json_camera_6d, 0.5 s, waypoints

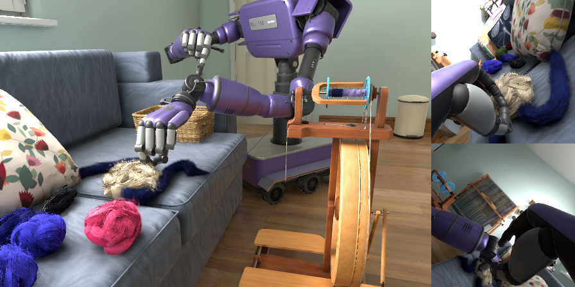R -69 -343 1387, -10 91 -41, 16 -39 -90, 27, tips 26 45 217, 32 119 220, 7 76 130, -17 71 116, -37 68 104. L -216 76 1063, -12 99 -1, 46 6 89, 0, tips 29 -70 195, 33 -90 198, 11 -79 110, -17 -75 98, -39 -73 89. Camera 885, -4 -95 -29
{"right": {"position": [-0.069, -0.343, 1.387], "rotation": [0.982, 0.157, 0.108, 0.163, -0.393, -0.905], "gripper": 0.027, "thumb": [0.026, 0.045, 0.217], "index": [0.032, 0.119, 0.220], "middle": [0.007, 0.076, 0.130], "ring": [-0.017, 0.071, 0.116], "little": [-0.037, 0.068, 0.104]}, "left": {"position": [-0.216, 0.076, 1.063], "rotation": [-0.880, -0.108, 0.462, 0.458, 0.063, 0.887], "gripper": 0.000, "thumb": [0.029, -0.070, 0.195], "index": [0.033, -0.090, 0.198], "middle": [0.011, -0.079, 0.110], "ring": [-0.017, -0.075, 0.098], "little": [-0.039, -0.073, 0.089]}}

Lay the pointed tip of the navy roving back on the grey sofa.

{"right": {"position": [-0.069, -0.342, 1.387], "rotation": [0.983, 0.153, 0.102, 0.155, -0.392, -0.907], "gripper": 0.027, "thumb": [0.026, 0.044, 0.217], "index": [0.032, 0.119, 0.220], "middle": [0.005, 0.076, 0.130], "ring": [-0.017, 0.071, 0.116], "little": [-0.037, 0.068, 0.104]}, "left": {"position": [-0.237, 0.083, 1.042], "rotation": [-0.880, -0.108, 0.462, 0.458, 0.063, 0.887], "gripper": 0.000, "thumb": [0.030, -0.076, 0.193], "index": [0.034, -0.083, 0.195], "middle": [0.011, -0.079, 0.110], "ring": [-0.018, -0.075, 0.097], "little": [-0.038, -0.073, 0.089]}}
